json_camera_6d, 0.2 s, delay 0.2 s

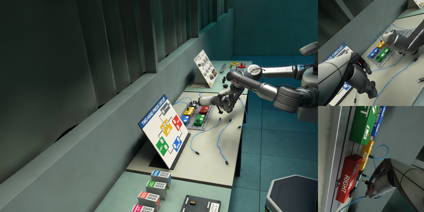R 332 -30 2038, 3 -9 100, -100 8 4, 0, tips 18 41 122, 19 61 123, 7 48 70, -11 46 62. L 409 9 1632, 8 91 40, 78 18 -59, 12, tips 16 -30 122, 18 -71 124, 7 -47 80, -11 -44 71. Base. Camera 899, -8 -91 -40
{"right": {"position": [0.332, -0.030, 2.038], "rotation": [0.080, 0.993, 0.091, -0.996, 0.077, 0.035], "gripper": 0.000, "thumb": [0.018, 0.041, 0.122], "index": [0.019, 0.061, 0.123], "middle": [0.007, 0.048, 0.070], "ring": [-0.011, 0.046, 0.062]}, "left": {"position": [0.409, 0.009, 1.632], "rotation": [0.615, -0.361, 0.701, 0.784, 0.184, -0.593], "gripper": 0.012, "thumb": [0.016, -0.030, 0.122], "index": [0.018, -0.071, 0.124], "middle": [0.007, -0.047, 0.080], "ring": [-0.011, -0.044, 0.071]}, "base": [0.000, 0.000, 0.000]}

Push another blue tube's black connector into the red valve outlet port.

{"right": {"position": [0.332, -0.028, 2.039], "rotation": [0.080, 0.993, 0.090, -0.996, 0.078, 0.032], "gripper": 0.000, "thumb": [0.019, 0.050, 0.118], "index": [0.021, 0.052, 0.119], "middle": [0.007, 0.048, 0.069], "ring": [-0.011, 0.046, 0.061]}, "left": {"position": [0.409, 0.009, 1.632], "rotation": [0.615, -0.361, 0.701, 0.784, 0.184, -0.593], "gripper": 0.012, "thumb": [0.016, -0.031, 0.122], "index": [0.018, -0.070, 0.123], "middle": [0.007, -0.048, 0.080], "ring": [-0.011, -0.044, 0.071]}, "base": [0.000, 0.000, 0.000]}
